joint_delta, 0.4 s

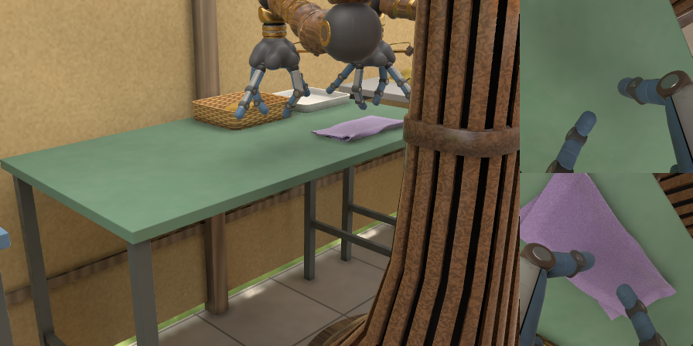R joints -11 -22 9 118 3 -97 -91, 369 -255 86, 0 0 -100, -7 100 0, 45, tips 0 -32 178, 146 0 158, 0 32 179, -145 0 158. L joints -26 -15 2 118 1 -103 35, 391 104 121, 0 0 -100, -98 -19 0, 45, tips 0 32 179, 146 0 157, 0 -32 179, -146 0 158. Torso joints 612. Base. Camera -675 1120 459, 70 -63 -33, -67 -74 -2

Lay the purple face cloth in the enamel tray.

R493500504500502500475499t500500500i500500500m500500500r499500499 L501500502501497498498500t500500500i500500500m500500501r500500500 B500500500
